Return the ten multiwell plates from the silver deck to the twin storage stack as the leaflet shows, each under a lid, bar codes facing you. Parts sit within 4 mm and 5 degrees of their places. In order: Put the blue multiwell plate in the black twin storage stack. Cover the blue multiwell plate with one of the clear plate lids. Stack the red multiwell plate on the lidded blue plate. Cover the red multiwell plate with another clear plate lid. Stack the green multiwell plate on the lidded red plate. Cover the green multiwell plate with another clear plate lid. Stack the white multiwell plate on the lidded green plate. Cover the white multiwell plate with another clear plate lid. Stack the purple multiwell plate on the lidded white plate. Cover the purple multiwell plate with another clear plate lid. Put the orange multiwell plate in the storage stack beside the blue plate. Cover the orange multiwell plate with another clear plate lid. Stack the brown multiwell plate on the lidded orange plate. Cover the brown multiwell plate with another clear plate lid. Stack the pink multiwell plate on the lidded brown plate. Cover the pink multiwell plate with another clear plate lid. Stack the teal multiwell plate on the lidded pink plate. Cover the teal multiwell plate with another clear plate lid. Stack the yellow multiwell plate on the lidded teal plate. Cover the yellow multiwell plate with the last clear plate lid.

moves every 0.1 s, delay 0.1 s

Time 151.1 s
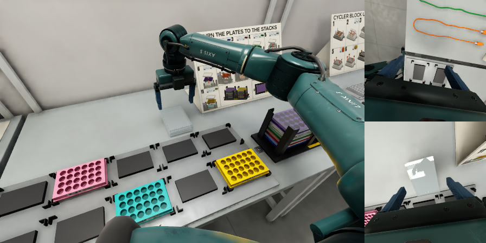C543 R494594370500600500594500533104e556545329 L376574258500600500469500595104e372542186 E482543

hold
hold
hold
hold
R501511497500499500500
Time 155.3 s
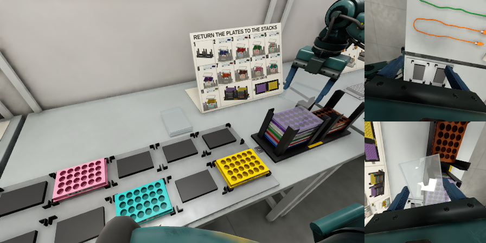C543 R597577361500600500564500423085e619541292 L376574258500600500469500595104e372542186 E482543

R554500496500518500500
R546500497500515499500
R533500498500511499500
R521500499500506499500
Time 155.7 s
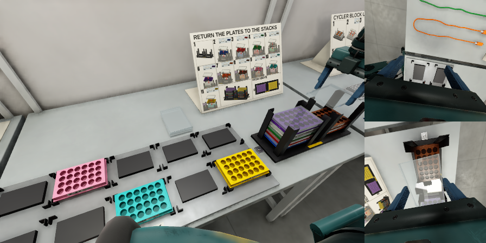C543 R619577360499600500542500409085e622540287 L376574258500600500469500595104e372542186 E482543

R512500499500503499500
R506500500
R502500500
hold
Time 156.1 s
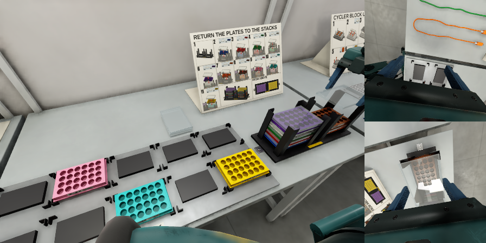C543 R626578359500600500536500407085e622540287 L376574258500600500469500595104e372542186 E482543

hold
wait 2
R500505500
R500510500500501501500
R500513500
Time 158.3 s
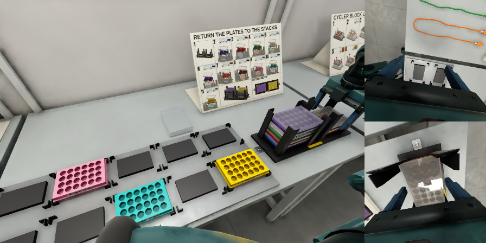C543 R626600359500600501535501407104e623543284 L376574258500600500469500595104e372542186 E482543

hold
hold
R500494500
R500483500
R496468498
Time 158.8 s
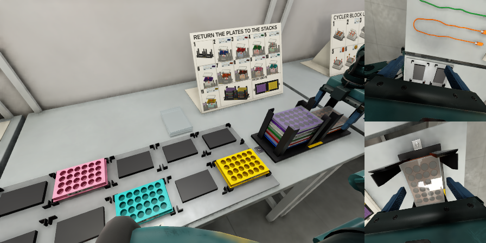C543 R626598359500600500535501407104e623543284 L376574258500600500469500595104e372542186 E482543

R489456496
R480453493
R470457489
R462465485
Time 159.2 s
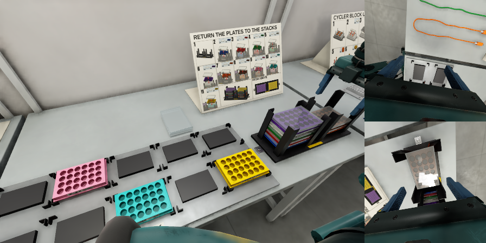C543 R620581357500600501535501406104e624541284 L376574258500600500469500595104e372542186 E482543

R456473482
R452482481
R448488480499499501500
R447494479
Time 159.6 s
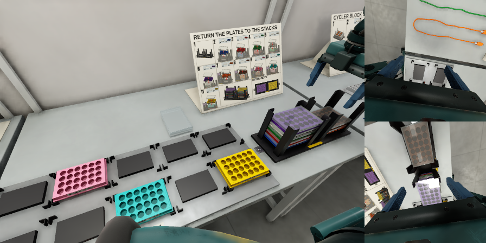C543 R598570348501600501536501407104e624540283 L376574258500600500469500595104e372542186 E482543

R447497479499500501500
R447500479
R446500479
R446501479e490498518
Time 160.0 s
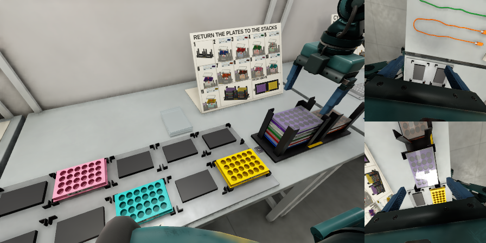C543 R579569341501600501536501407104e623540285 L376574258500600500469500595104e372542186 E482543

R446501479
R446501479
R446501479
R446500481
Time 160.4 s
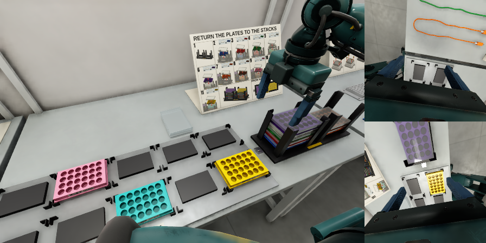C543 R557570332501600501536501407104e618541294 L376575258500600500469500595104e373542186 E482543

R446500482e471493533 Le500501500
R446500482e467490533
R446500483e461489533
R445500485499500500500e458487532
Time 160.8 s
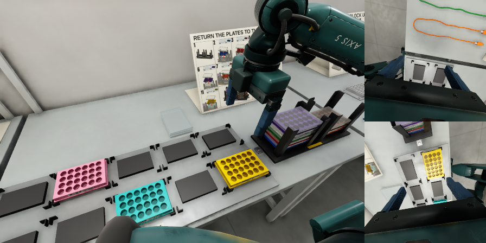C543 R532569324500600501536501407104e601537312 L376574258500600500469500595104e372542186 E482543

R445500488e454485529
R445501490e452484525
R445503492e449485521
R445505493e449487517
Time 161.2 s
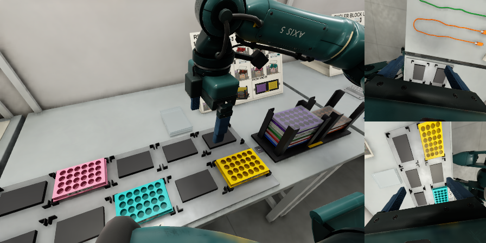C543 R511569320501600500536500407104e586532321 L376574258500600500469500595104e372542187 E482543

R445509493e448495514
R446513493
R446515493
R447517493
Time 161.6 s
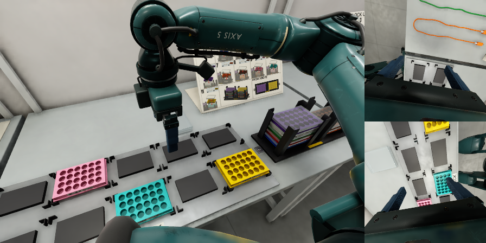C543 R488573317501600500536500407104e564529327 L376574258500600500469500595104e372542186 E482543

R447519494
R448520494
R448521494
R449522494501499501500
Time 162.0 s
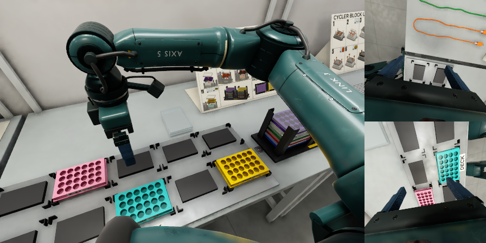C543 R463582313501600500536500407104e536533327 L376574258500600500469500595104e372542187 E482543

R449523494
R451523495
R453521496
R461518496
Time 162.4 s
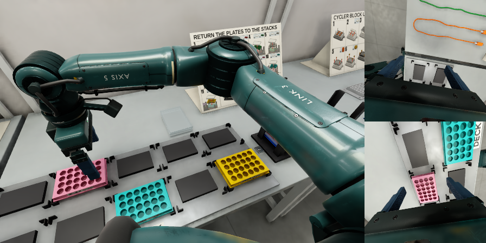C543 R443591311501600500536500407104e516537319 L376574258500600500469500595104e372542187 E482543

R472513497
R483508499
R490505500
R494503501
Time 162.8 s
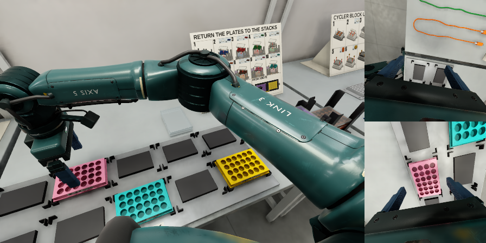C543 R434595310500600500536500407104e509539315 L376574258500600500469500595104e372542187 E482543

R498501501
hold
hold
hold
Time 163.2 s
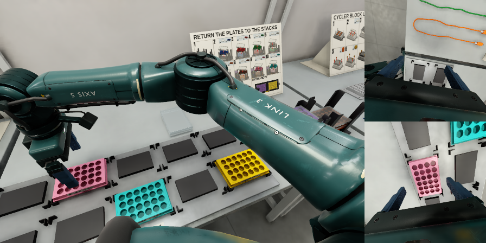C543 R433595310500600500536500407104e508540314 L376574258500600500469500595104e372542187 E482543

hold
R499511498
R499522496
R499527495
R500524497500501500500
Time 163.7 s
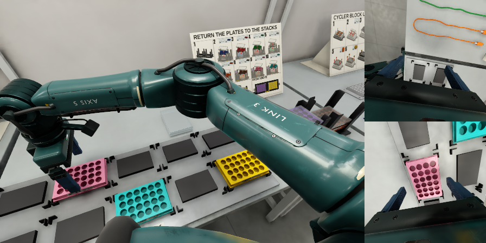C543 R433601309500600500536500407104e507542314 L376574258500600500469500595104e372542186 E482543

R500517499
R500511500
hold
R500502500
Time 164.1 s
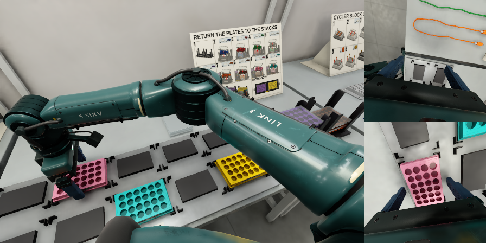C543 R433608308500600500535500407104e507546314 L376574258500600500469500595104e372542186 E482543

hold
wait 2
R500500500500500500466
hold
hold
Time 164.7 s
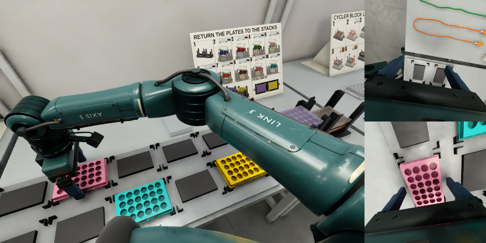C543 R433608308500600500536500407098e507546314 L376574258500600500469500595104e372542187 E482543

hold
hold
hold
R500498500
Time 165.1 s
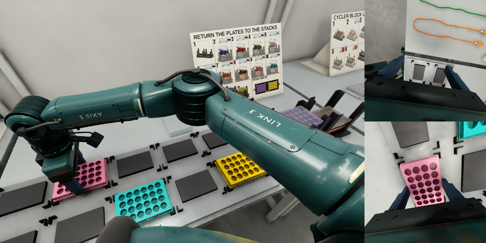C543 R433608308500600500536500407080e507546314 L376574258500600500469500595104e372542187 E482543

R501488500
R504477501
R517470504
R533470509
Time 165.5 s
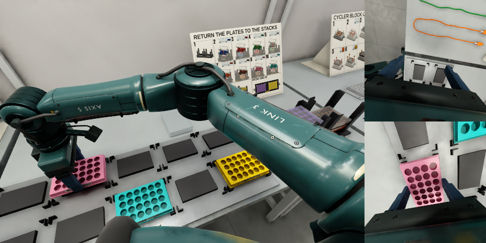C543 R436600309500600501536501407080e510542316 L376574258500600500469500595104e373542187 E482543

R545477513
R551485514
R553489514499500499500
R554490514
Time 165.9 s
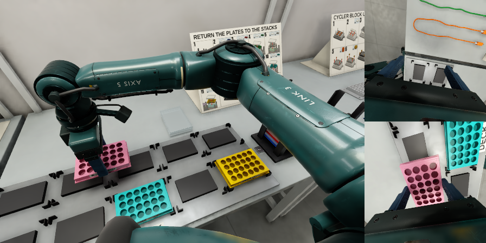C543 R456592314499600501536501407080e530538325 L376574258500600500469500595104e372542186 E482543

R554490515
R554490515
R553490514
R553490514
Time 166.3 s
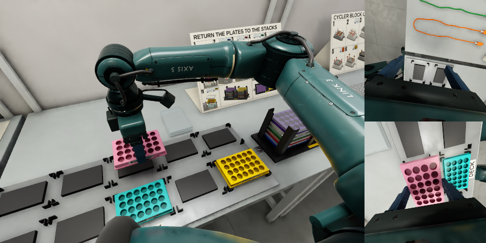C543 R478588320499600501536501407080e553536329 L376574258500600500469500595104e372542186 E482543

R554490515
R554490515
R554490514
R553490514
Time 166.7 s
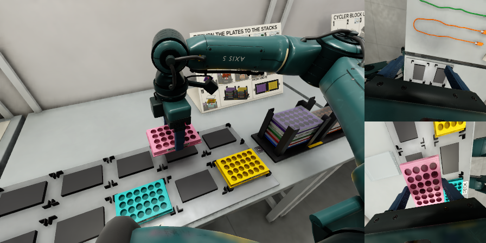C543 R501584326500600500536501407080e575535325 L376574258500600500469500595104e372542186 E482543

R553490515e550495480
R553490515
R554491514
R554493514
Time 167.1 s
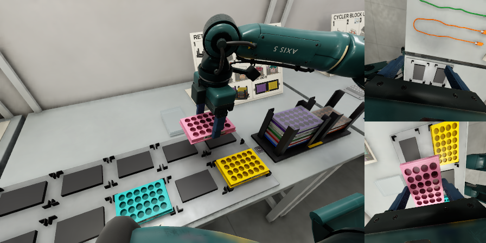C543 R520580331500600500536500407080e591534319 L376574258500600500469500595104e372542186 E482543

R553494515
R553495515
R554496514
R554497514
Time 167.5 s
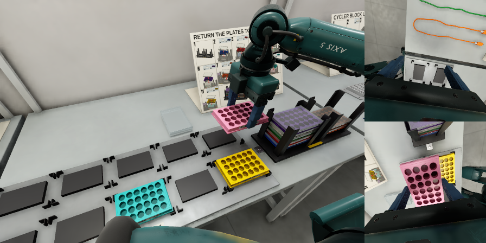C543 R546578338500600500536500407080e611537303 L376574258500600500469500595104e372542186 E482543

R554497515
R554498515
R554499515
R554499514
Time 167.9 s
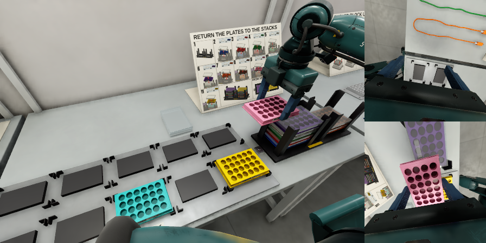C543 R566577343500600500536500407080e618538294 L376574258500600500469500595104e372542186 E482543

R554499514
R553500514
R553500515
R553500515
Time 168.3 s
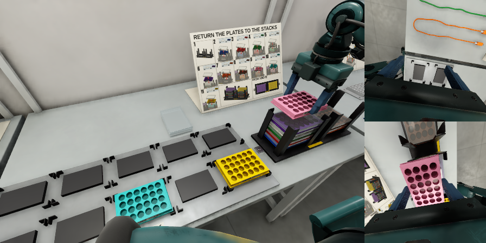C543 R589577349500600500536500407080e622540286 L376574258500600500469500595104e372542186 E482543

R554500515
R553500514
R551500513
R546500512
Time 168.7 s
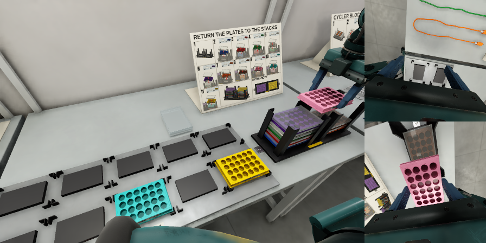C543 R611577355500600500536500407080e624540284 L376574258500600500469500595104e372542186 E482543

R534500510
R522500507
R512499505
R507499503
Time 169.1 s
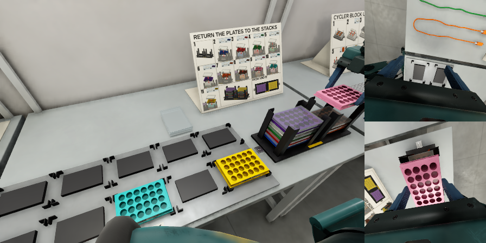C543 R625577359500600500536500407080e622540287 L376574258500600500469500595104e372542186 E482543

hold
R501500501
hold
R500500500
hold
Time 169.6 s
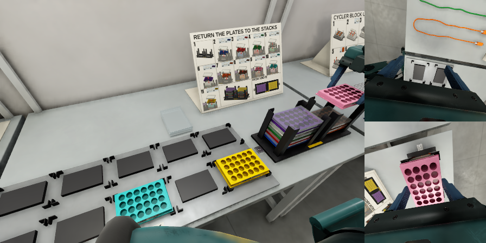C543 R626577359500600500536500407080e622540287 L376574258500600500469500595104e372542186 E482543

hold
R500505500
R501510500
R501512500
R500512500
R500514500501500500500
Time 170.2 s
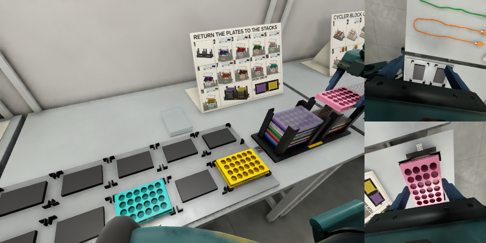C543 R626581359500600500536500407080e622540286 L376574258500600500469500595104e372542186 E482543

R500518500
R500524500
R500528500
R500524500
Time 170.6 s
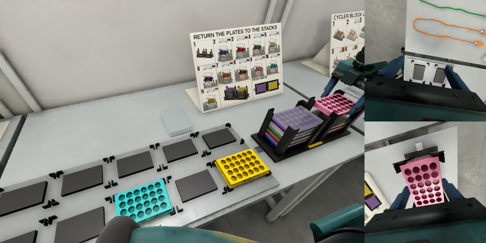C543 R626588359500600500536500407080e623541285 L376574258500600500469500595104e372542187 E482543

R500517499
R500511499
R500507500
hold
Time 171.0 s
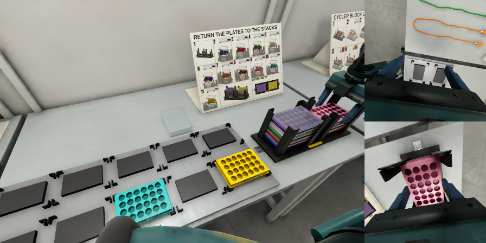C543 R626596359500600501536500407080e623542284 L376574258500600500469500595104e372542187 E482543

hold
hold
R500500500500500500524
hold
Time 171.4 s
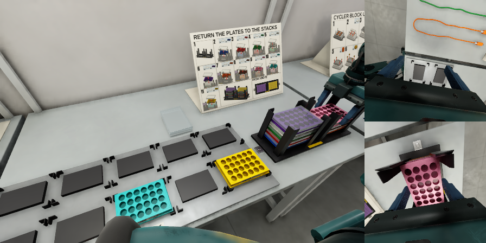C543 R626597359500600500536500407080e623542284 L376574258500600500469500595104e372542187 E482543

hold
hold
hold
hold
R500494500
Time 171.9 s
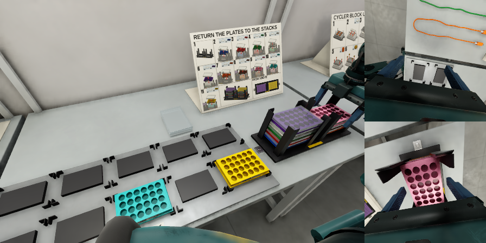C543 R626597359500600500536500407104e623542284 L376574258500600500469500595104e372542187 E482543

R499484500
R495473501500497500500
R488467501500492500500
R476465502500487500500
